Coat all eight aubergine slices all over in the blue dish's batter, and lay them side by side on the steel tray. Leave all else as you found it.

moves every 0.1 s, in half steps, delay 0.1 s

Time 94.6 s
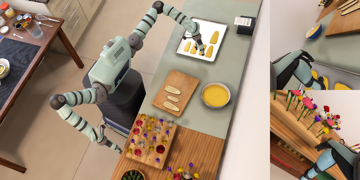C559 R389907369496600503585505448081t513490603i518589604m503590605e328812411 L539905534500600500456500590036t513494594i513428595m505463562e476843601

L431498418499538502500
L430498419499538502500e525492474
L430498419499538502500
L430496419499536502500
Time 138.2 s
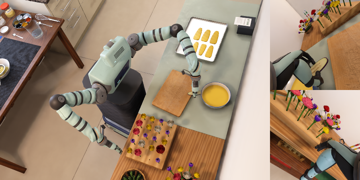C559 R389907369496600503585505448081t513490603i518589604m503590605e327812411 L529902454499600500493500600015t514480591i515443592m505462554e503845544

L594498501500462497500
L592498500500462497500
L592498500501464498500
L581500501501468498500
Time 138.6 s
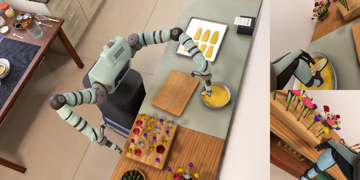C559 R389907369496600503585505448081t513490603i518589604m503590605e327812411 L550902453499600500465500594015t514480591i515443592m505462554e503848536

L564500499500474497500
L541498501500482497500
L516498503
hold
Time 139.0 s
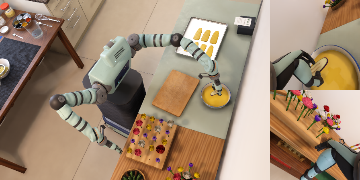C559 R389907369496600503585505448081t513490603i518589604m503590605e327812411 L560902453500600500453500588015t514480591i515443592m505462554e502851529

hold
hold
hold
hold
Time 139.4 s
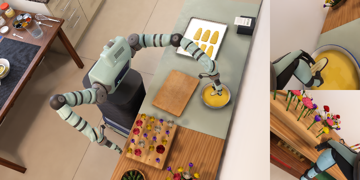C559 R389907369496600503585505448081t513490603i518589604m503590605e327812411 L560902453500600500453500588015t514480591i515443592m505462554e502851529

L498498506
hold
hold
hold
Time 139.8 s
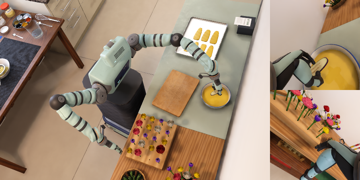C559 R389907369496600503585505448081t513490603i518589604m503590605e327812411 L560903453500600500453500588015t514480591i515443592m505462554e502851530

L497524500e499512489
L496550499
L497560497
L497558497
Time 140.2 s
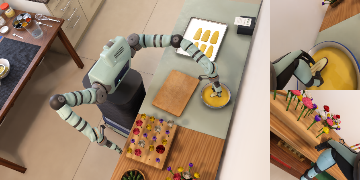C559 R389907369496600503585505448081t513490603i518589604m503590605e328812411 L559912453500600500453500588015t514480591i515443592m505462554e503855529

L497544500
L496526502
L496510502
L497498503
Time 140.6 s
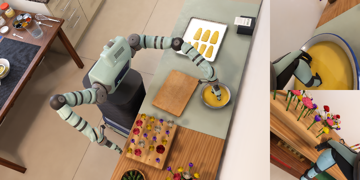C559 R389907369496600503585505448081t513490603i518589604m503590605e327812411 L559919452500600500453500588015t514480591i515443592m505462554e503859528

L497494503
L497494503
L497492503
hold
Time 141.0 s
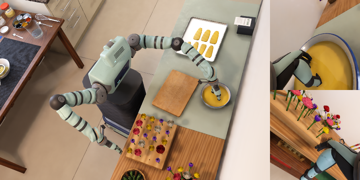C559 R389907369496600503585505448081t513490603i518589604m503590605e328812411 L559919452500600500453500588015t514480591i515443592m505462554e503859528

L499494502
L499494502
L497492503
L497492503
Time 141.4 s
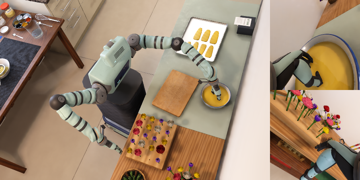C559 R389907369496600503585505448081t513490603i518589604m503590605e327812411 L559918452500600500453500588015t514480591i515443592m505462554e503858528

L497494503
L497494503
L497494503
L497492503
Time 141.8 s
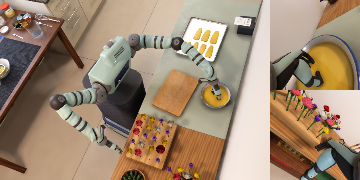C559 R389907369496600503585505448081t513490603i518589604m503590605e327812411 L559917452500600500453500588015t514480591i515443592m505462554e503858528

hold
L497494503
L497494503
L499492502
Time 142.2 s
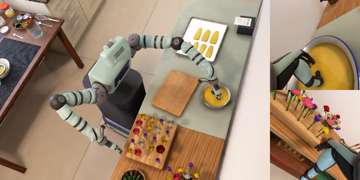C559 R389907369496600503585505448081t513490603i518589604m503590605e327812411 L559916452500600500453500588015t514480591i515443592m505462554e503857528

hold
L497494503
L497494503
L497492503
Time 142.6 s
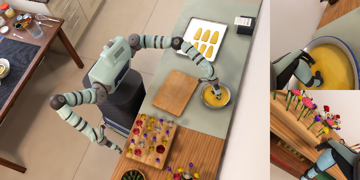C559 R389907369496600503585505448081t513490603i518589604m503590605e327812411 L559916452500600500453500588015t514480591i515443592m505462554e503857528

hold
L497494503
L499492502
L499492502
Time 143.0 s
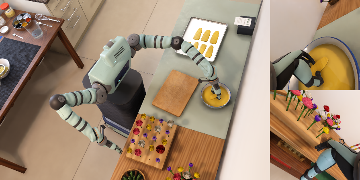C559 R389907369496600503585505448081t513490603i518589604m503590605e327812411 L559915452500600500453500588015t514480591i515443592m505462554e503857528

L497494503
L497494503
L497492503
L497492503
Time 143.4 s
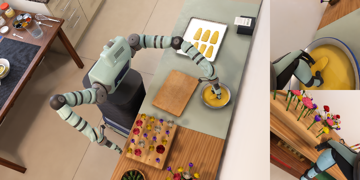C559 R389907369496600503585505448081t513490603i518589604m503590605e327812411 L559914452500600500453500588015t514480591i515443592m505462554e503856528

hold
L497494503
L497492503
hold
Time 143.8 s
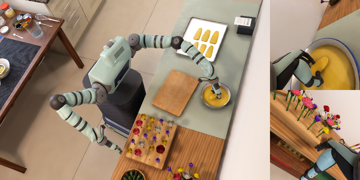C559 R389907369496600503585505448081t513490603i518589604m503590605e327812411 L559913452500600500453500588015t514480591i515443592m505462554e503856529

L499494502
L499492502
L497492503
hold
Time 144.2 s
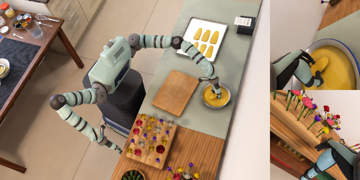C559 R389907369496600503585505448081t513490603i518589604m503590605e327812411 L559912452500600500453500588015t514480591i515443592m505462554e503856529

L497494503
hold
L497492503
hold
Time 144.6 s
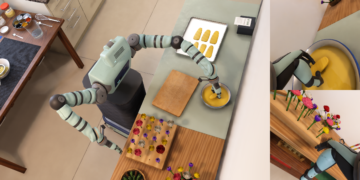C559 R389907369496600503585505448081t513490603i518589604m503590605e327812411 L559912452500600500453500588015t514480591i515443592m505462554e503855529

hold
hold
L499474502
L498452506500498500500e497474497
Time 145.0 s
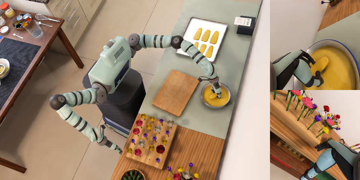C559 R389907369496600503585505448081t513490603i518589604m503590605e327812411 L559910452500600500453500588015t514480591i515443592m505462554e503854529

L495444527500496500500
L491448553500494500500
L490466583499490502500
L488486603499488502500
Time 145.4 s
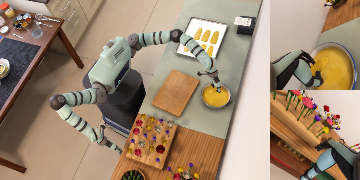C559 R389907369496600503585505448081t513490603i518589604m503590605e327812411 L558900463500600500448500586015t514480591i515443592m505462554e503845541

L487496610500486500500e490468594
L486498612502486501500e482476592
L485498613502486501500e476482593
L486498612500486500500e473488587
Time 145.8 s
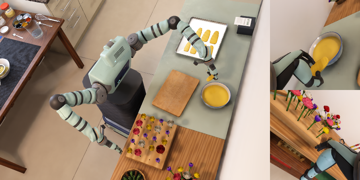C559 R389907369496600503585505448081t513490603i518589604m503590605e327812411 L556900487501600500439501580015t514480591i515443592m505462554e499838563

L486498612500486503500e470494582
L486498612500488503500
L486498612502488501500
L486498612502486501500
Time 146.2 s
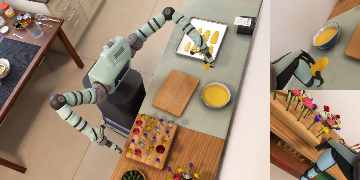C559 R389907369496600503585505448081t513490603i518589604m503590605e327812411 L553900511500600499432501573015t514480591i515443592m505462554e490838582

L486498612502486501500
L486498612500486500500
L483498609500486500500
L480498609502486501500
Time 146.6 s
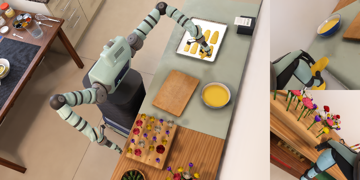C559 R389907369496600503585505448081t513490603i518589604m503590605e327812411 L550900535501600499424501565015t514480591i515443592m505462554e478841599

L477500607502486501500
L474502607502486501500
L473502606502486501500
L471502604500486500500e438524539
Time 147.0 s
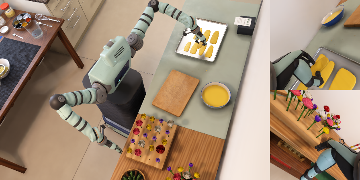C559 R389907369496600503585505448081t513490603i518589604m503590605e328812411 L545901559500600499418500557015t514480591i515443592m505462554e464845610

L470502606500486500500e435528536
L470504606502486501500
L470504606502486501500
L473506603502488501500
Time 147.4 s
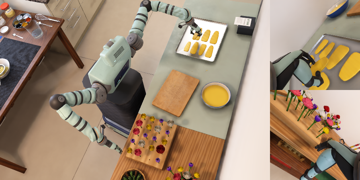C559 R389907369496600503585505448081t513490603i518589604m503590605e328812411 L539902583500600499412501548015t514480591i515443592m505462554e450850617

L475520594503488500500e457522513
L479536577501490498500e468524510
L485554545500494500500e490502502
L494562516e511484496
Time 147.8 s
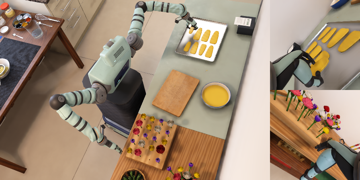C559 R389907369496600503585505448081t513490603i518589604m503590605e328812411 L534911599500600499409501542015t514480591i515443592m505462554e443854619

L499548504e518484494
L499528502e511492496
L497510500e504496498
hold
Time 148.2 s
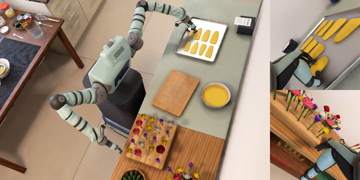C559 R389907369496600503585505448081t513490603i518589604m503590605e328812411 L535919600500600500409500541015t514480590i515443592m505462554e445852618

hold
hold
Li500504499
Lt500499500i500501500
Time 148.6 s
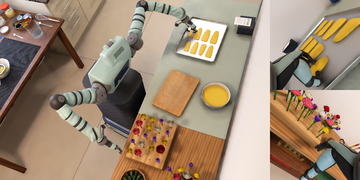C559 R389907369496600503585505448081t513490603i518589604m503590605e328812411 L534919600500600500409500541015t514480590i514443592m505462554e445851618

Lt500501500i500499500
Lt500502500
Lt500503500i500498500
Lt500503500i500497500
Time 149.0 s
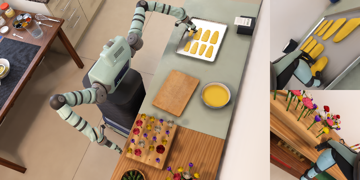C559 R389907369496600503585505448081t513490603i518589604m503590605e328812411 L534919600500600500409500541017t514481590i514441592m505462554e445851618

L497498500t499504500i499495500
Lm500501502
Lm500501504
hold
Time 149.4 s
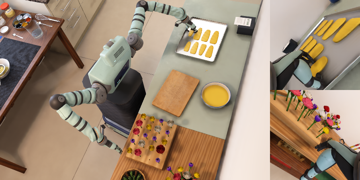C559 R389907369496600503585505448081t513490603i518589604m503590605e328812411 L534919600500600500409500541023t513485590i514437592m505463556e445851618

L498494499t500501500i500498500m500500503
L498474499m500500503
L499450502m500500503
L499434502500496500500m500500503
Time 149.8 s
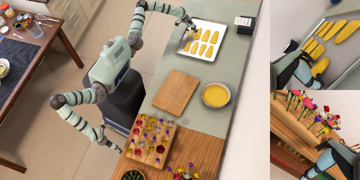C559 R389907369496600503585505448081t513490603i518589604m503590605e328812411 L535914600500600500409500541024t513486590i514435592m505464560e444850618

L498424499500490500500t500502500i500498499
L498420499500482500500t499508503i499492503
L497420500500472500500t499512509i499487510m500500501e486478498
L497422500500468500500t500514513i500486514
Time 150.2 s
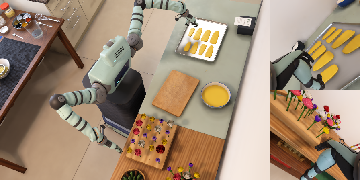C559 R389907369496600503585505448081t513490603i518589604m503590605e328811411 L534897600500600500404500528035t513493594i512427596m505463562e441845618

L498426499500468500500t502512510
L498442499500474500500t502507505i500496503
L500458500500482500500t500502502i500499500
L499478502500490500500t499501501
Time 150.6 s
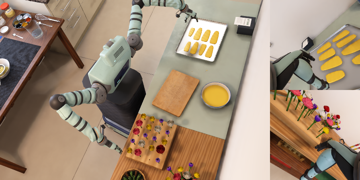C559 R389907369496600503585505448081t513490603i518589604m503590605e328811410 L535885599500600500400500509051t514504604i513417605m505464562e439840617

L499492502
hold
hold
hold
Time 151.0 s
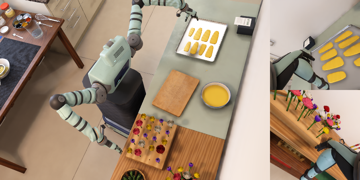C559 R389907369496600503585505448081t513490603i518589604m503590605e328811411 L535884600500600500400500507053t513505605i513417605m505464562e439840616

hold
hold
L497496497
hold
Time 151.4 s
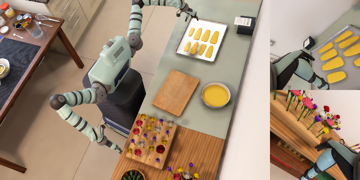C559 R389907369496600503585505448081t513490603i518589604m503590605e328811411 L535884599500600500400500508053t513505605i513417605m505464562e439840616

hold
hold
hold
hold
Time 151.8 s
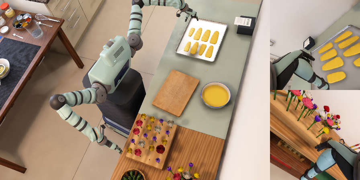C559 R389907369496600503585505448081t513490603i518589604m503590605e328811411 L535884599500600500400500508053t513505605i513417605m505464562e439840616

hold
hold
hold
hold
